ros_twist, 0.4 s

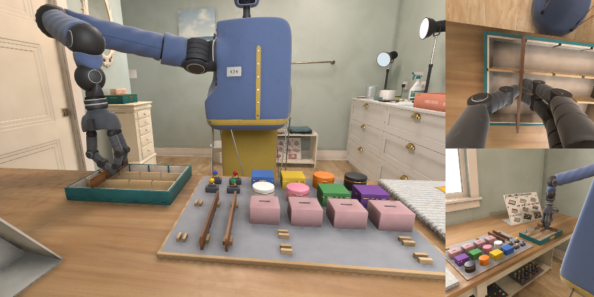R 608 -390 825, -2 7 -100, -4 100 7, 0, tips 0 -10 176, 15 11 178, -15 11 178. Base. Camera 1246 64 1059, -95 -16 -26, -15 99 -2

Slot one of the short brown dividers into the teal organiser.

twist: {linear: {x: -0.001, y: 0.010, z: -0.006}, angular: {x: 0.00, y: -0.01, z: -0.08}}
gripper: {position: 0.000}
thumb: {thumb_x: 0.000, thumb_y: 0.000, thumb_z: 0.000}
index: {index_x: 0.000, index_y: 0.000, index_z: 0.000}
middle: {middle_x: 0.000, middle_y: 0.000, middle_z: 0.000}
cmd_vel: {linear: {x: 0.000, y: 0.000}, angular: {z: 0.002}}
